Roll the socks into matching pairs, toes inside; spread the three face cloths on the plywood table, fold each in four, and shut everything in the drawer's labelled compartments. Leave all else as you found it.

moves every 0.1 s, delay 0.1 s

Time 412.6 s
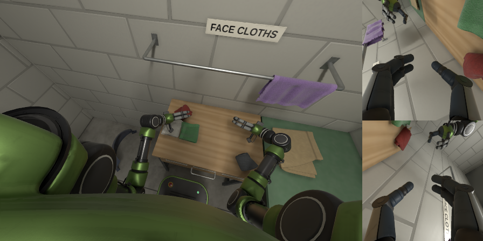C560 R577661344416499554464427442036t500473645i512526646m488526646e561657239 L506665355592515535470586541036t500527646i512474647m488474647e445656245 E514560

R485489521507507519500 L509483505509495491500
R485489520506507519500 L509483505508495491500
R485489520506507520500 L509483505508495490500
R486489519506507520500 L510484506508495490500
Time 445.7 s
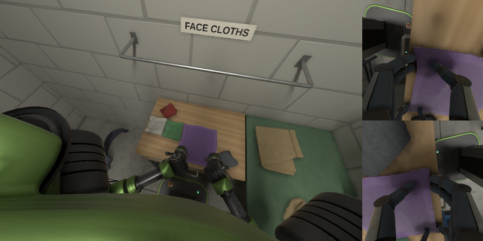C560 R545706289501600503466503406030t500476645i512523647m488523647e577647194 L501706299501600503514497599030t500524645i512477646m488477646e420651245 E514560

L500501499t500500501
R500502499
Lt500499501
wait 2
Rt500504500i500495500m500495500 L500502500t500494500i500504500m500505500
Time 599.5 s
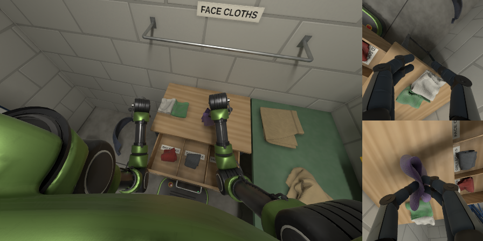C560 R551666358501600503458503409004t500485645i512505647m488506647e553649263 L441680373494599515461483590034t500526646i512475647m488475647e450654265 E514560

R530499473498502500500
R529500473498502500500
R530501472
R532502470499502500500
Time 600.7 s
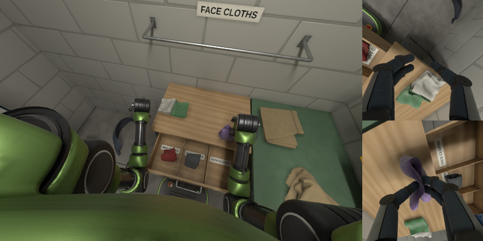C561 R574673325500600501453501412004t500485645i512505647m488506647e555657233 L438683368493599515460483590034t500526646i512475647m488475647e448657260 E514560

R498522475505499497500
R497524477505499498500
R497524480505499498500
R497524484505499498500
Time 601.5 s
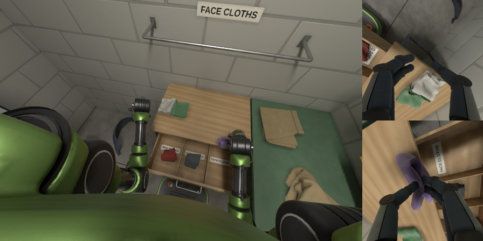C560 R573688313506599512455514412004t500485645i512505647m488506647e552654207 L439683368493599515460483590034t500526646i512475647m488475647e448657261 E514560

R498520492506499497500
R499518494506499497500
R499514496505499498500
R500511497504499499500
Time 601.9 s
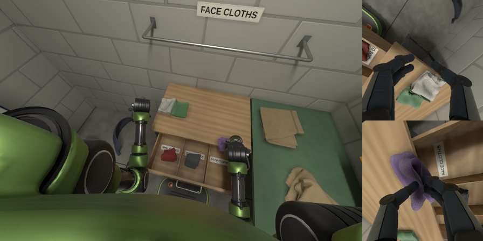C560 R572695311510598519457521412004t500484645i512505647m488506647e552652200 L439683368493599515460483590034t500526646i512475647m488475647e448657261 E514560

hold
hold
hold
hold
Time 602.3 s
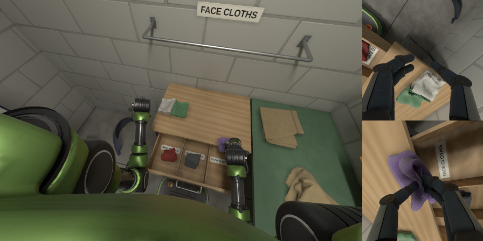C560 R572698311510597522458524412004t500484646i512505647m488506647e552651197 L439683368493599515460483590034t500526646i512475647m488475647e448657261 E514560

R499500496
R497500492499500500500
R496501488
R495502485499500500500
R495503483499500500500
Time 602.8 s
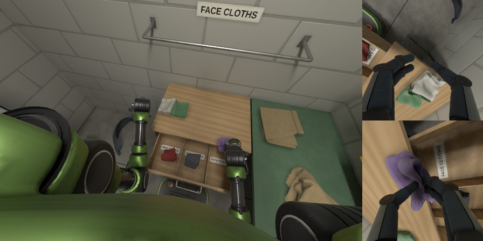C560 R572698309510597521458524412004t500484646i512505647m488506647e552651195 L439683368493599515460483590034t500526646i512475647m488475647e448657261 E514560

R494504482
R494504482499501501500
R495505483
R495505484499501501500
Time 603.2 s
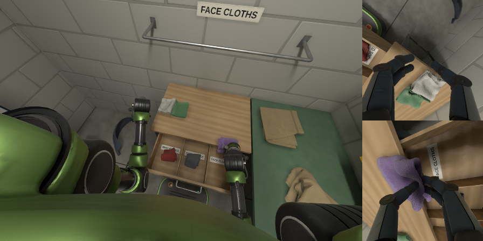C560 R570699303510597520458522412004t500484645i512505647m488506647e553649190 L439683368493599515460483590034t500526646i512475647m488475647e448657261 E514560

R495506484
R495507484
R495508484
R495510485500501500500
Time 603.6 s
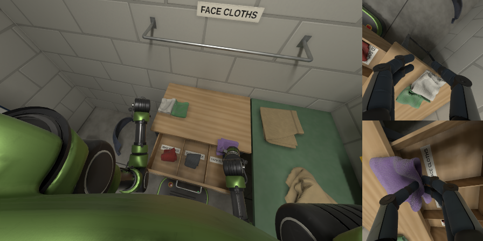C560 R568701298509598519457521412004t500484645i512505647m488506647e554647186 L439683368493599515460483590034t500526646i512475647m488475647e448657261 E514560

R495511486
R495512487
R496511488
R497509490
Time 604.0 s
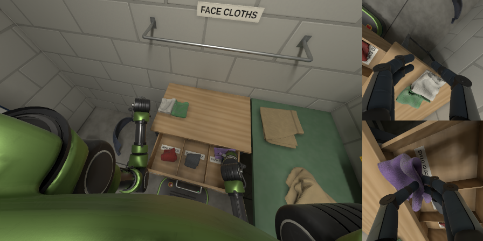C560 R567705294509598519456521413004t500484645i512505647m488506647e556644182 L439683368493599515460483590034t500526646i512475647m488475647e448657261 E514560

R498507492500501500500
R499504495
hold
hold
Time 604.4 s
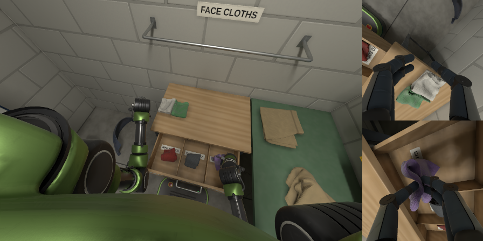C560 R566708291510598519456521413004t500484645i512505647m488506647e558643180 L439683368493599516460483590034t500526646i512475647m488475647e448657261 E514560

hold
hold
hold
hold
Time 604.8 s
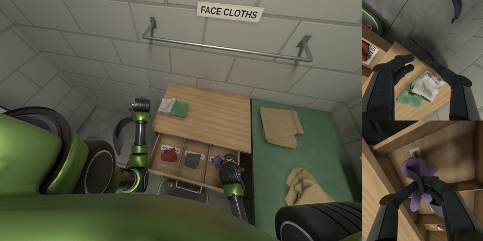C560 R566708291510598519455521413004t500484645i512505647m488506647e558643180 L439683368493599515460483590034t500526646i512475647m488475647e448657261 E514560

R499500500
hold
hold
hold
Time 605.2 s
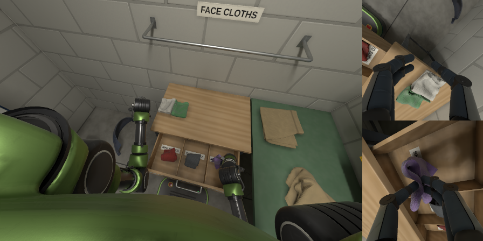C560 R566708291510598519455521413004t500484645i512505647m488506647e558643180 L439683368493599516460483590034t500526646i512475647m488475647e448657261 E514560

hold
hold
hold
hold
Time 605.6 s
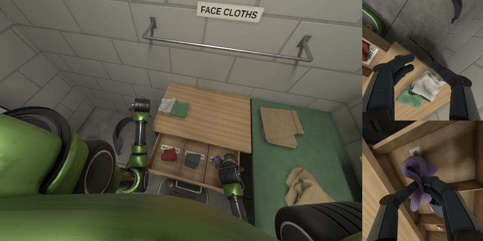C560 R565708291510598519455521413004t500484645i512505647m488506647e558643180 L439683368493599515460483590034t500526646i512475647m488475647e448657261 E514560

hold
hold
hold
hold
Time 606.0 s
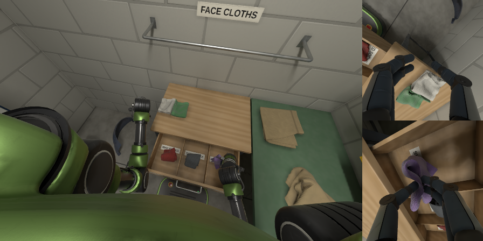C560 R565708291510598519455521413004t500484645i512505647m488506647e558643180 L439683368493599516460483590034t500526646i512475647m488475647e448657261 E514560

hold
R500495500
R501491501499500500500
R502485503
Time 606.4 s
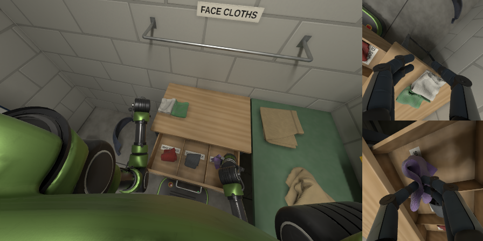C560 R565708291510598519456521413004t500484645i512505647m488506647e558643180 L439683368493599516460483590034t500526646i512475647m488475647e448657261 E514560

R502482505498500501500
R502483506
R503484507498500501500
R504488509499500501500
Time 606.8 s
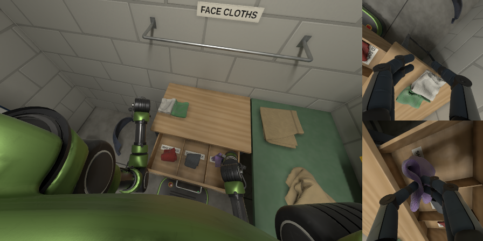C560 R566703292509598517455519413004t500484645i512505647m488506647e557644182 L439683368493599516460483590034t500526646i512475647m488475647e448657261 E514560

R504490511500500500500
R505493513
R506494515502499499500
R506495517
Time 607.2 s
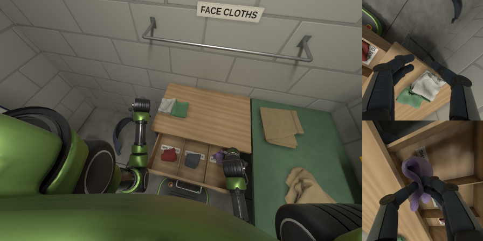C560 R567699296509598516455518412004t500485645i512505647m488506647e555646186 L439683368493599515460483590034t500526646i512475647m488475647e448657261 E514560

R507496518502499499500
R506497518502499499500
R506498517503499499500
R506499516504500498500
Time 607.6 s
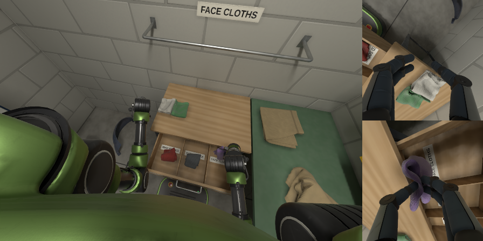C560 R570698302509598518457520412004t500484645i512505647m488506647e553649191 L439683368493599515460483590034t500526646i512475647m488475647e448657261 E514560

R505500514505500498500
R503501511505500498500
R502501508505500498500
R501501504
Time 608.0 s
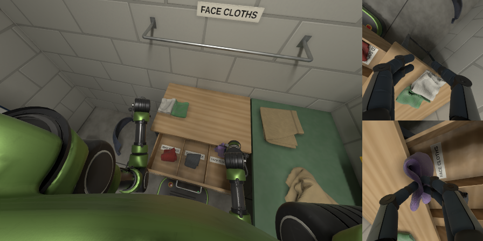C560 R571698307511597522457525413004t500484646i512505647m488505647e553650194 L439683368493599515460483590034t500526646i512475647m488475647e448657261 E514560

R501500502
hold
hold
hold
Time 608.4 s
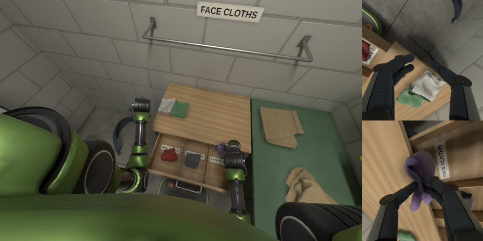C560 R572698309512596525458528414004t500484646i512505647m488505646e553650194 L439683368493599515460483590034t500526646i512475647m488475647e448657261 E514560

hold
hold
hold
hold
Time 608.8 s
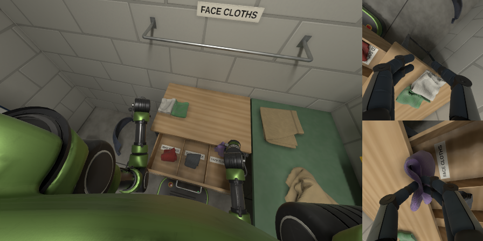C560 R572698309512596525458528414004t500484646i512505647m488505646e553650194 L439683368493599515460483590034t500526646i512475647m488475647e448657261 E514560

hold
hold
hold
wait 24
R500503498501500499500
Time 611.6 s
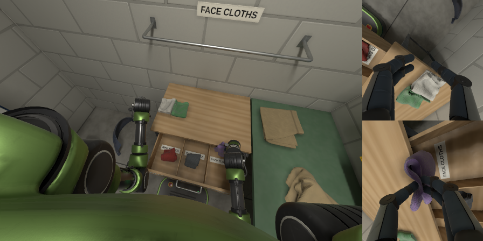C560 R572698309512596525458528414004t500484646i512505647m488505646e553650194 L439683368493599515460483590034t500526646i512475647m488475647e448657261 E514560

R499507497502500499500
R499511494503500498500
R498512492503500498500
R497512488
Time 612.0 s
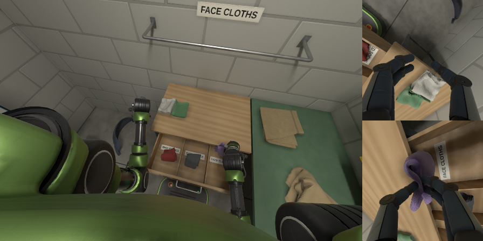C560 R572701308513595527458530414004t500484646i512505647m488505646e553650192 L439683368493599515460483590034t500526646i512475647m488475647e448657261 E514560

R496511486502500499500
R494510484502500499500
R494510482502500499500
R494510482502500499500
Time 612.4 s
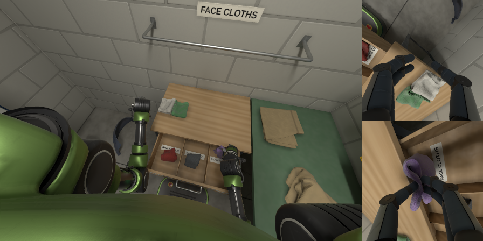C560 R570705304515595529458532415004t500484646i512505647m488505646e555648188 L439683368493599515460483590034t500526646i512475647m488475647e448657261 E514560

R494510482
R494510483502500500500
R495511484
R495512486
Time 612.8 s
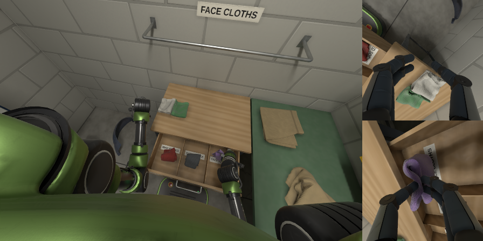C560 R568708298515594530458534416004t500484646i512505647m488505646e558645183 L439683368493599515460483590034t500526646i512475647m488475647e448657261 E514560

R496513486
R496513486
R496513487
R496513488
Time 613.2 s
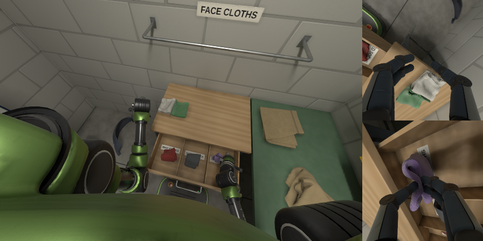C560 R567712294515594531458534416004t500484646i512505647m488505646e560643180 L439683368493599515460483590034t500526646i512475647m488475647e448657261 E514560

R496513489
R497510491
R498508493
hold
